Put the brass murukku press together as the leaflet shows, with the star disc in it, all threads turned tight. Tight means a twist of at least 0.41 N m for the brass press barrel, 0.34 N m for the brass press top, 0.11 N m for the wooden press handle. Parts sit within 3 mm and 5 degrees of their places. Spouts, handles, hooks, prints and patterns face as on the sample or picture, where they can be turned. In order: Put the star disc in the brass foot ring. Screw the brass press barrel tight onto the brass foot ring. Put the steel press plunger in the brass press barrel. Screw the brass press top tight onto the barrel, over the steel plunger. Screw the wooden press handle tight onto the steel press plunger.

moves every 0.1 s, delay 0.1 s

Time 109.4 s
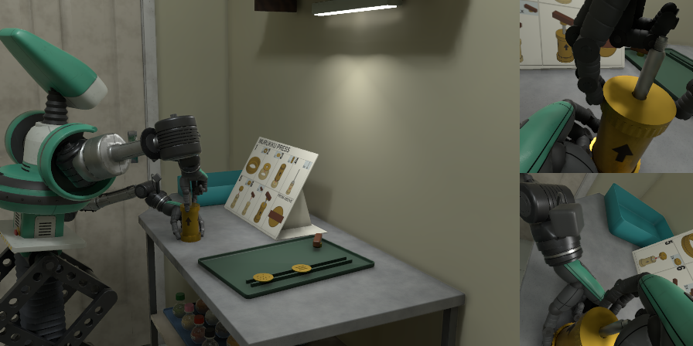C513 R445618668500600501503499600058t516507624i524579625m506581626r490540566l479539560e455550562 L446644669528568433408499461039t514491624i515418625m506455563r490457556l478458551e331632719

R500501499500513500500t500519499i499493499m500492498r500500497
R501501499499526500500t501518498i499492499m500491498l501500497e502501504
R501501500499537500500t501518498i499490499m500489498r500500497e507509510
R501501500500545500500r500500497l501501497
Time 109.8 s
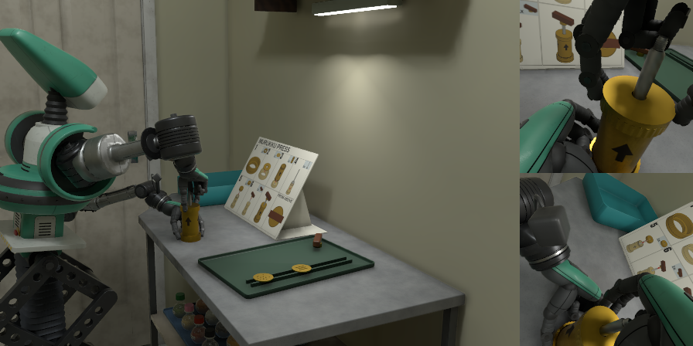C513 R445618668500600500529500596055t516510624i524580625m506581625r490540563l479539557e455550562 L446644669528568433408500461039t514491624i515418625m506455563r490457556l478458551e331632719

R501501499501550500500r500500497
R501501499500553500500r500500497l500500498
R501501499500554500500r500500497l500500498e505484557
R500501499499553500500e501483558
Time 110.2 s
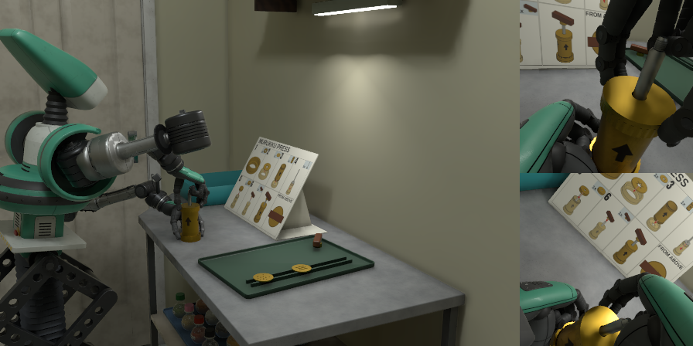C513 R446618668499600501586500552055t516510624i524579625m507580625r490540560l479539554e459549575 L446644669528569433408499462039t514491624i515418625m506455563r490457556l478458551e331633719

R500501498499553500500e496486557
R500501498499554500500t501518498r499501498l500501498
R499501498499553500500e491493546
R499501498500553501500e487487538
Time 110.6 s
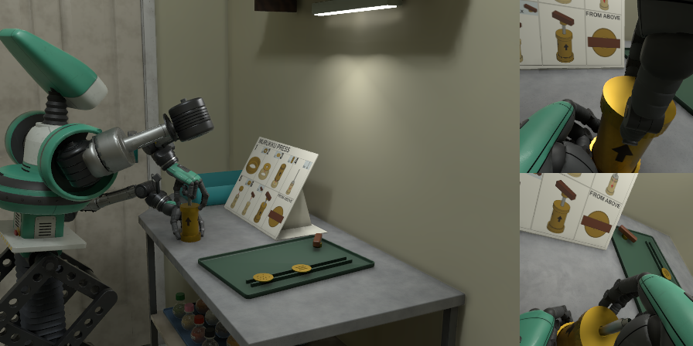C513 R446618667500600500597500476055t517510624i524579626m507580625r490541558l479540552e458544598 L446644669528569433408499462039t514491624i515418625m506455563r490457556l478458551e332633719

R499501498500553501500e483482533
R499501499500553500500r500502499l500501499
R499501499500553500500e496505518
R499501499500553501500
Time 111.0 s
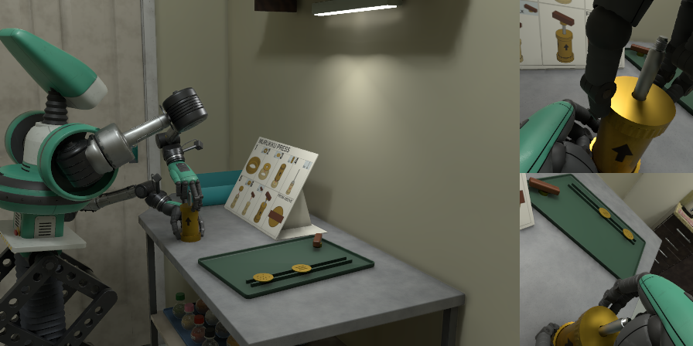C513 R446618667501600500552500414055t517510624i524579626m507580625r490542556l478541551e452539613 L446644669528568433408499462039t514491624i515418625m506455563r490457556l478458551e331632719

R498501499500553501500
R498501499501553501500
R498501500501553501500e506506490
R499501500501553501500
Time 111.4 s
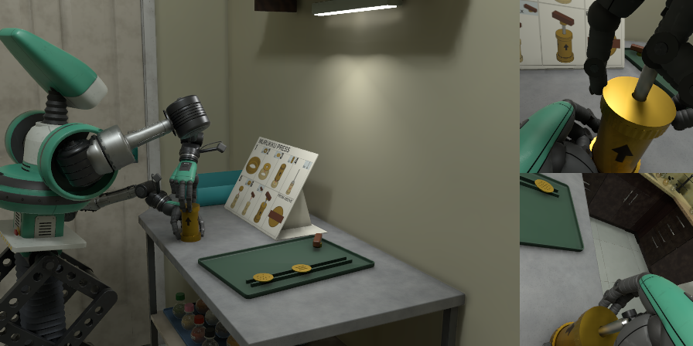C513 R445618667500600500476500403055t517509624i524578626m507579625r490543556l478541551e454544615 L446644669528569433408499462039t514491624i515418625m506455563r490457556l478458551e331632719

R499501501501553500500e511510479
R499501501501553500500
R499501501501553501500
R499501501501553501500
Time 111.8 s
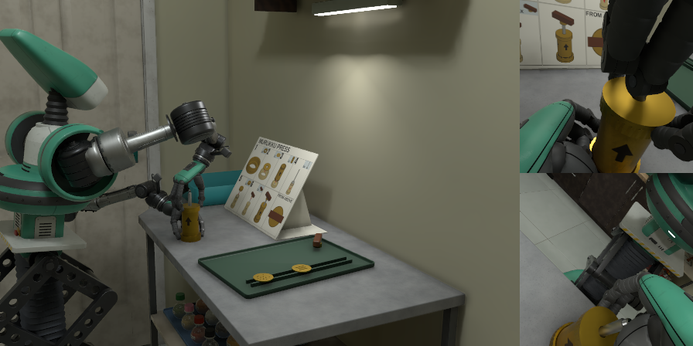C513 R445618667500600500415500448055t517509624i524578626m507579625r490543556l478541551e457547607 L446644669528569433408499462039t514491624i515418625m506455563r490457556l478458551e332633719

R500501501501553500500e504497457
R500501501501553500500t499519498m500492498
R500501501501553500500
R501501501501553500500e497504449
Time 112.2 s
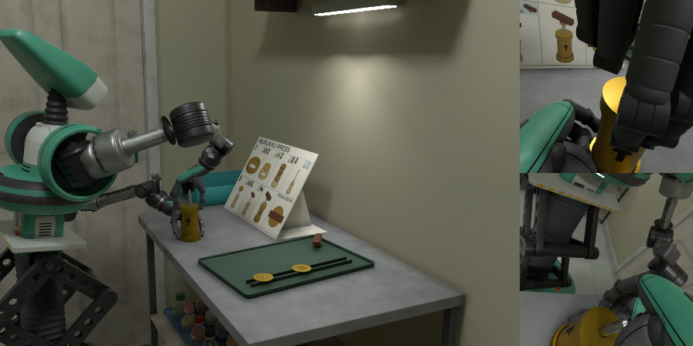C513 R445618667500600499403500523055t516509624i524578625m507579625r490543556l478541551e459546590 L446644669528569433408499462039t514491624i515418625m506455563r490457556l478458551e331633719

R501501501501552499500e495507451
R501501501501551499500e493508457
R501501501501548500500
R502501500501544500500
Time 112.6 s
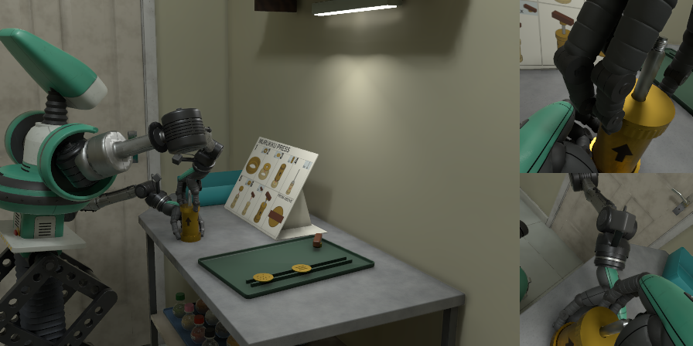C513 R445618668500600500445500584055t515509624i524578625m507579625r490543556l478541551e457547571 L446644669528568433408499462039t514491624i515418625m506455563r490457556l478458551e331632719

R501500500501534500500
R501500500501518499500
Rt502519498
hold
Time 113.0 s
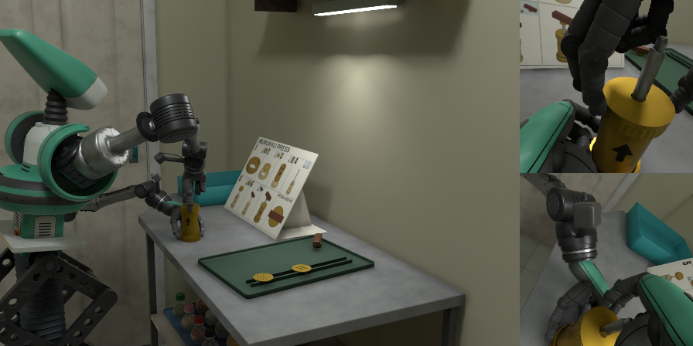C513 R445618668500600501482499598055t515509624i524578626m507580625r490543556l478541551e452539566 L446644669528568433408499462039t514491624i515418625m506455563r490457556l478458551e332633719

R501500500500500500500
Rt501510499i499495499m500495499
R500500500500499500500t500501500i500499500m500499500
R501500500499498500500t499499500i500501500m500501500
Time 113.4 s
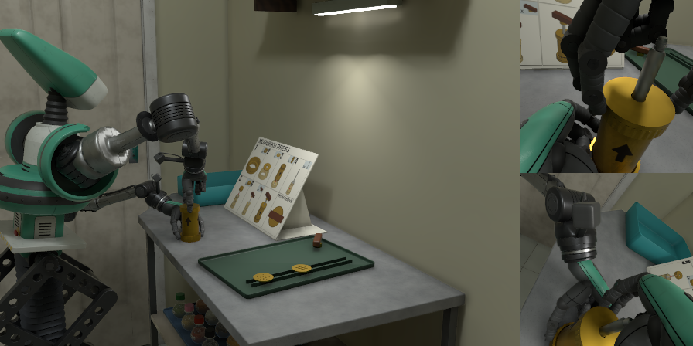C513 R445618668500600501482499598055t516509624i524579625m507580625r490543556l478541551e452539566 L446644669528569433408499462039t514491624i515418625m506455563r490457556l478458551e331633719

R501499500499497500500t499499500i500502500m500502500
R500499500500489500500t499498500i500502500m500502500e507517498
R500500500500474500500t499498500i500502500m500502500
R500501499500461500500t499493500i500509500m500508500r500498502l500499502
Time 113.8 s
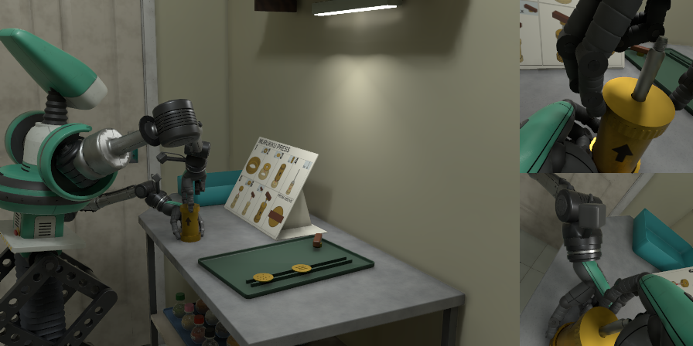C513 R445618668500600500470500595060t516506624i525581626m507582625r490543556l478541551e453542566 L446644669528569433408499461039t514491624i515418625m506455563r490457556l478458551e331632719

R500500500500453500500t500496500i499508500r500498506l500498505
R499499500500448500500t500499500r500500505
R499500500500446500500r500499503
R499500500500446500500r500500502l501499503
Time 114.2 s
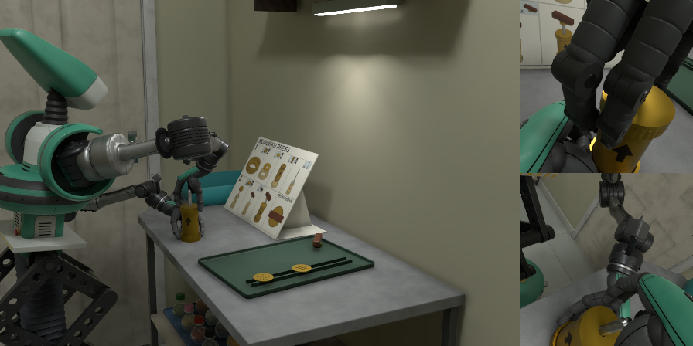C513 R445618667500600500415500553072t515503624i524589626m507590625r490541561l478539555e459552574 L446644669528569433408499461039t514491624i515418625m506455563r490457556l478458551e331632719

R500500500500446500500r500500502
R500500499500446500500r500500502l501499502
R500501499500447499500r500500502l500500502e496495545
R500501499500447499500r500500502
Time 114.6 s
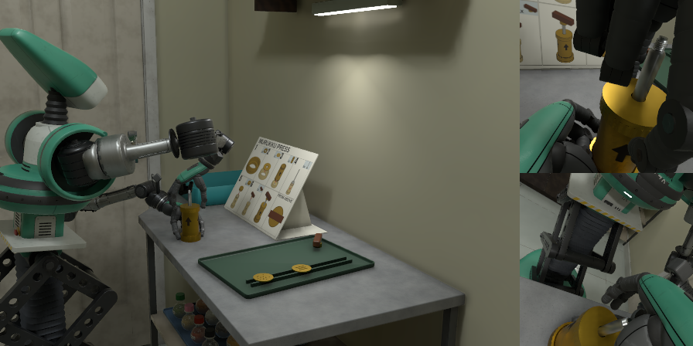C513 R445618667499600501403499477071t515504624i524589626m507590625r490541563l479538558e462555593 L446644669528569433408499461039t514491624i515418625m506455563r490457556l478458551e331632719

R501500499499446498500r500500502
R501500499499446498500e491494533
R502499500500447498500r500499501e487480527 Le500502500
R502499500500447499500e484472523
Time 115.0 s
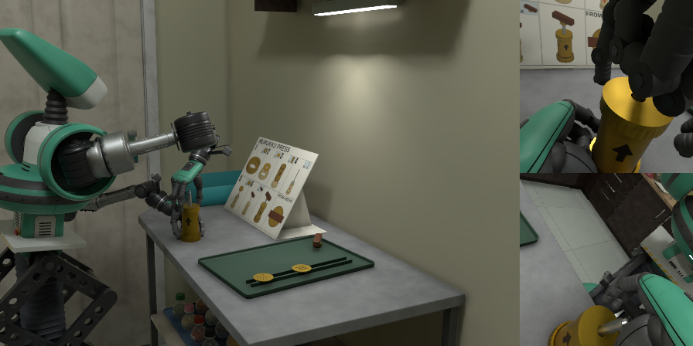C513 R445618667499600501448500415071t515504624i524589626m507590625r490541565l478539559e459553609 L446644669528568433408499461039t514491624i515418625m506455563r490457556l478458551e331632719

R502499500500446498500e483469516
R501500499500446499500
R501500499500447499500
R501499500500447499500e497487492
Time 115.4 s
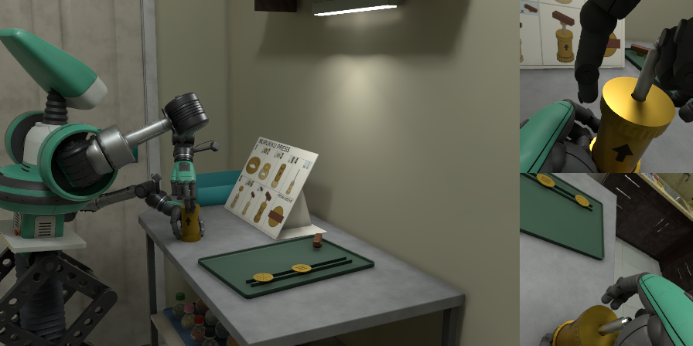C513 R445618667499600501524501403071t515504624i524589626m507590625r490540566l478539559e453542615 L446644669528568433408500461039t514491624i515418625m506455563r490457556l478458551e331633719

R501499501500447499500
R500500501500447500500
R500500501500447500500
R501499500500447499500
